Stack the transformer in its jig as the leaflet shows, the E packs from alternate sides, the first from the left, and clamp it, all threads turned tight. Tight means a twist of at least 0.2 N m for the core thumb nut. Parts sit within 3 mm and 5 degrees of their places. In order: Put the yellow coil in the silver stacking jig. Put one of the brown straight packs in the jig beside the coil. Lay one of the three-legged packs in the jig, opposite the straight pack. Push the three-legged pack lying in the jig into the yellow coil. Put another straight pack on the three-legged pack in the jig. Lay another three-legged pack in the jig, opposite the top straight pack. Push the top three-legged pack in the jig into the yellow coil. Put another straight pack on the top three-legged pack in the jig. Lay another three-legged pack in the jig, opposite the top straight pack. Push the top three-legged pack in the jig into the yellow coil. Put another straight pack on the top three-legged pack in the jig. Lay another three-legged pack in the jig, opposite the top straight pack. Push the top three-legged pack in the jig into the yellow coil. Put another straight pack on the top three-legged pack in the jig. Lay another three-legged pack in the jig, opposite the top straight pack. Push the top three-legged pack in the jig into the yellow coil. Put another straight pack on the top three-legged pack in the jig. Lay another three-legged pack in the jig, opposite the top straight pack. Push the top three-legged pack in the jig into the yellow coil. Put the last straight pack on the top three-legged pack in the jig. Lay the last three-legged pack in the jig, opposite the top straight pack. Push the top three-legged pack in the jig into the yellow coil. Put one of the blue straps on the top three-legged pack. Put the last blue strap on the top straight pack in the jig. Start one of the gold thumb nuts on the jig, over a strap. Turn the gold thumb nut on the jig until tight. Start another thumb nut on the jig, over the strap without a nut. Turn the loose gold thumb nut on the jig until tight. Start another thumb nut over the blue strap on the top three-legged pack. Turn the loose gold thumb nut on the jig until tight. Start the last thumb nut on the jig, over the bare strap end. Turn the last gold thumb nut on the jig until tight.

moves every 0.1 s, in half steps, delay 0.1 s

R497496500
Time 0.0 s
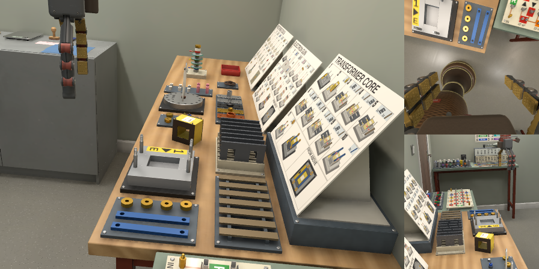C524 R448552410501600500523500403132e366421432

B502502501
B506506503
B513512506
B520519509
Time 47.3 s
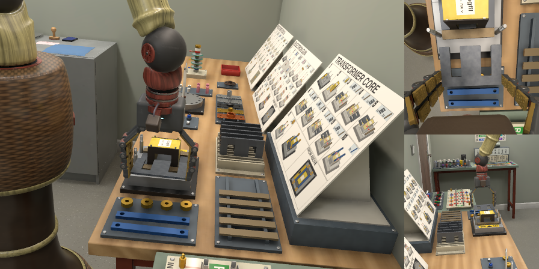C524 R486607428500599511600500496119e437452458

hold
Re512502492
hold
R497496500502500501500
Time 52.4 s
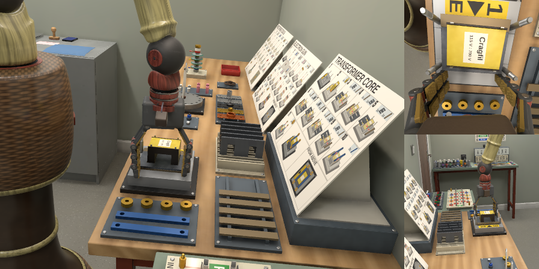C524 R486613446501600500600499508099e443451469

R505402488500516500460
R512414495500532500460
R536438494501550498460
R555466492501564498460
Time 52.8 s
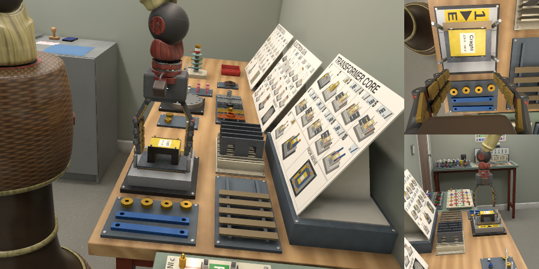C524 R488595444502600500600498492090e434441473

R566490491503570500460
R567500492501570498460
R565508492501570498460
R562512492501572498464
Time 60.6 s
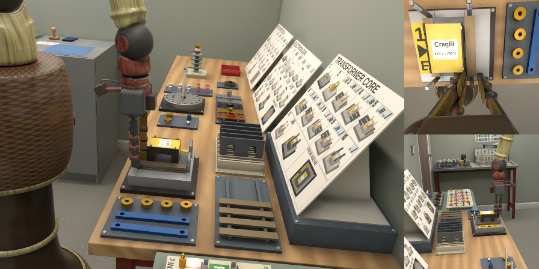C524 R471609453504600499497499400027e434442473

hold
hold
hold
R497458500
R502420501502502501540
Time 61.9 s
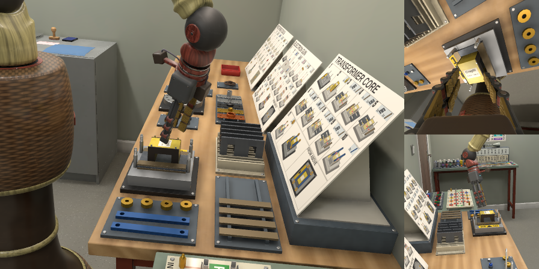C524 R494590457479590538454525415058e442449468

R583504526539544534540
R584508528539544534540
R584512528538544535540
R583516529539544534540
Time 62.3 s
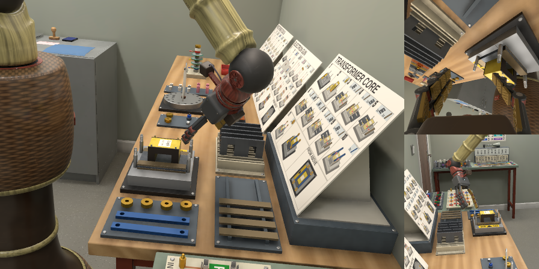C524 R512591462475569568424529442093e456474458

R580520532539544534533
R578524535539544534500
R572532538539544534500
R564540542539544534500
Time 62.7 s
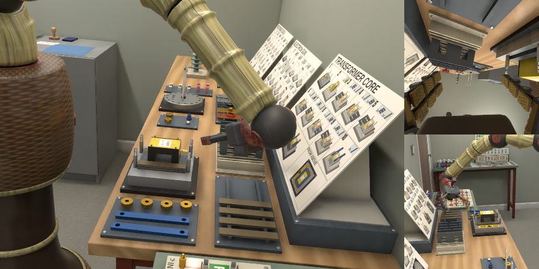C524 R529596468485543589405519474128e464503452

R546544542536542531500
R528542538530536526500
R512526523518522516500
R502508510508510507500
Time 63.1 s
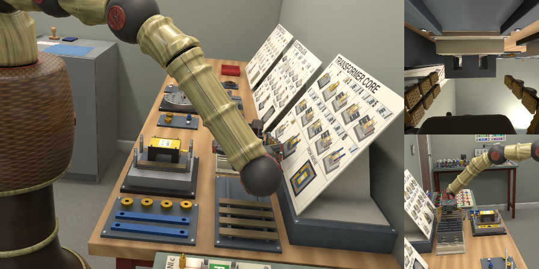C524 R539606476502520598400502502131e466525450

R499496502
hold
hold
hold
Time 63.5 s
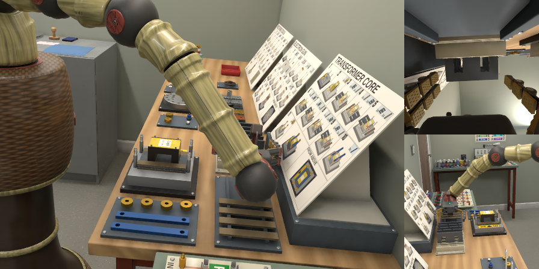C524 R539606476504518598400500504131e466527450

R497496503
R496494505
hold
hold
hold
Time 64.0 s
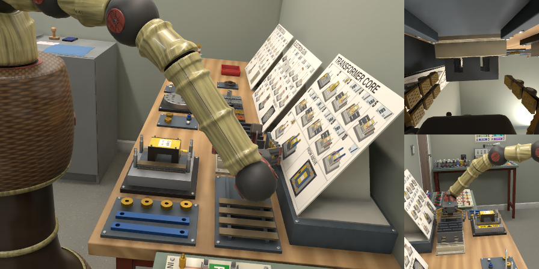C524 R539606476504518598400500505131e466527450

R497498513
R496502526
R497502531
R498500527
R497498516
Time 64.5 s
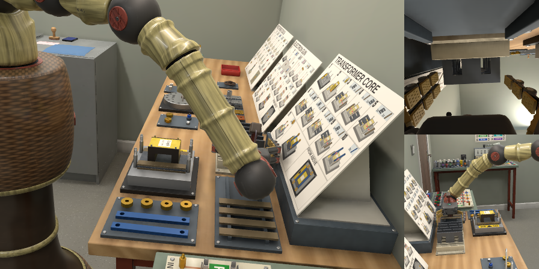C524 R539607480504518598400500505131e467525452

hold
hold
R496496502501500498479
hold
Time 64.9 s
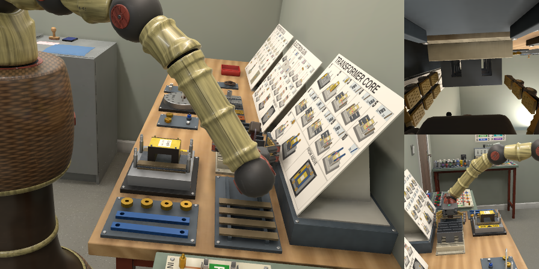C524 R539607482504518598400500505131e467525453

R497496503500500500500
hold
hold
hold
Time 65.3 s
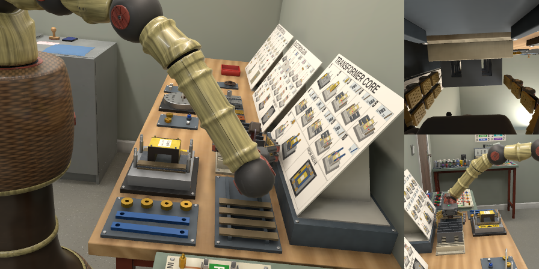C524 R539607482504518598400500504126e467525453

hold
hold
hold
hold
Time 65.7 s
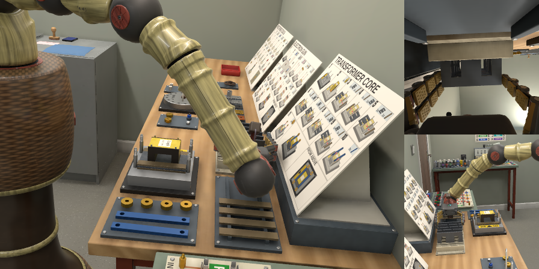C524 R539607482504518598400500504119e467525453

R497468500
R496440502496500499500
R489424504480500499500
R472432508460500500500
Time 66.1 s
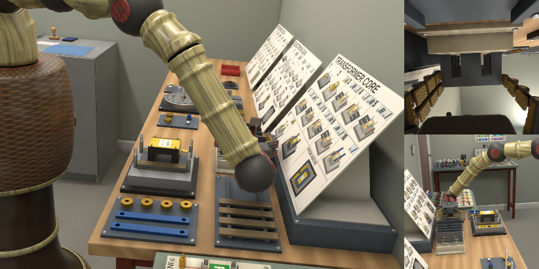C524 R539602482505518598400500505119e467519453

R451452511449498501500
R434474515443498501500
R426496518443498501500
R426508518442498503500
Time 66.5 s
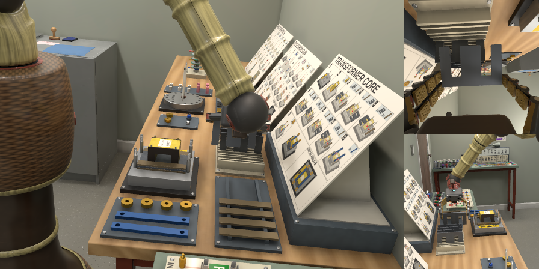C524 R531593485505548587400501506119e462484459

R426516516442498503500
R427520514442498503500
R427522514442498503500
R429524515442498503500
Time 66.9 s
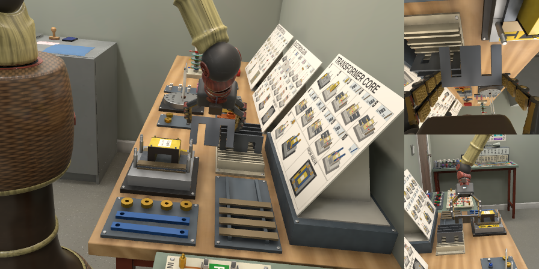C524 R516597488504579562400501505119e453460472

R430528514442498503500
R431528512442498503500
R440526509448498503500
R448522508453498502500
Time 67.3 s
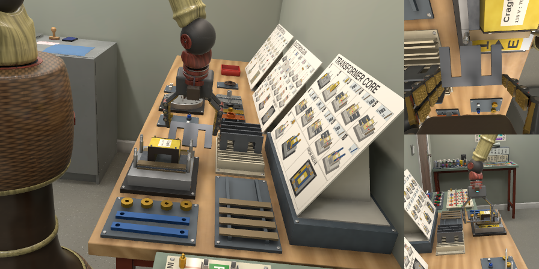C524 R501603491501597526400500505119e447447488

R454522508457498500500
R461520506463500500500
R464520506466500500500
R469518502470500501500
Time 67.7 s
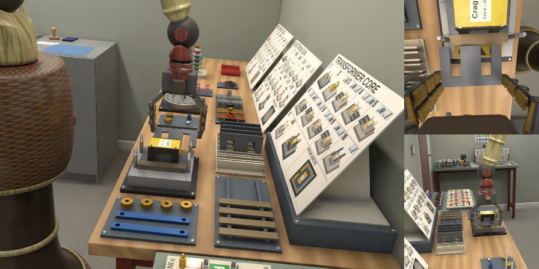C524 R492608493500600496400501504119e446445500

R483510501480500499500
hold
hold
hold
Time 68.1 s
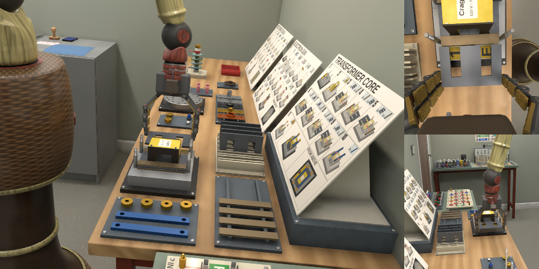C524 R488611493500598483400501504119e447447506

hold
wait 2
R497496500
hold
hold
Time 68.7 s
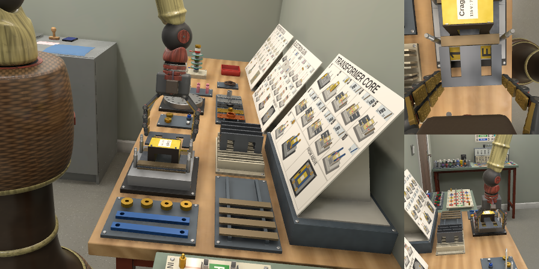C524 R488612493500599483400501504119e447447506

R498500490499498502500
R498504480
R498504475
R498498472
